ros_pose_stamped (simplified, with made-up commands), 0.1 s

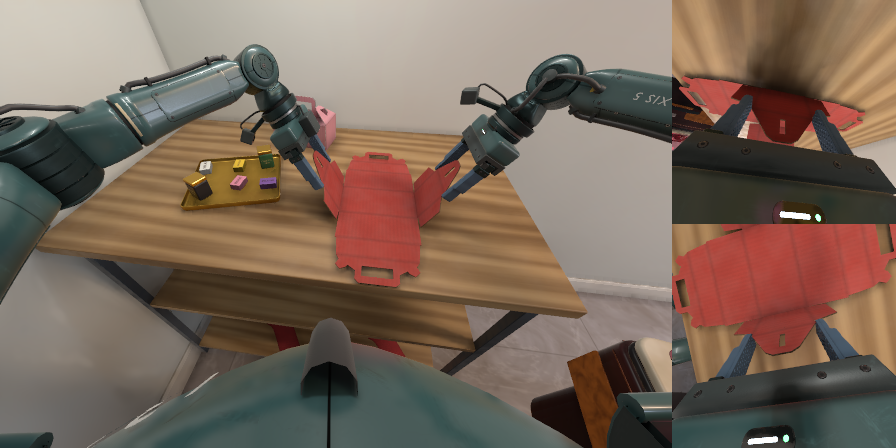R 517 -235 879, 8 47 -88, 99 -16 0, 84. L 556 22 880, -7 -48 -87, 99 -16 1, 84. Base. Head -1 46. Camera 110 -1 1177, 69 -1 -72, -2 -100 0
right_pose: {position: {x: 0.5172, y: -0.2352, z: 0.8786}, orientation: {x: -0.736, y: -0.630, z: -0.190, w: 0.159}}
right_gripper: {position: 0.0843}
left_pose: {position: {x: 0.5558, y: 0.0223, z: 0.8800}, orientation: {x: 0.738, y: 0.627, z: -0.189, w: 0.166}}
left_gripper: {position: 0.0843}
base: {forward: 0.0000, left: 0.0000, turn_left: 0.000}
head: {pan: -0.019, tilt: 0.805}

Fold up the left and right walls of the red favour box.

right_pose: {position: {x: 0.4912, y: -0.2388, z: 0.8792}, orientation: {x: -0.735, y: -0.630, z: -0.190, w: 0.160}}
right_gripper: {position: 0.0809}
left_pose: {position: {x: 0.5296, y: 0.0193, z: 0.8809}, orientation: {x: 0.736, y: 0.628, z: -0.190, w: 0.166}}
left_gripper: {position: 0.0809}
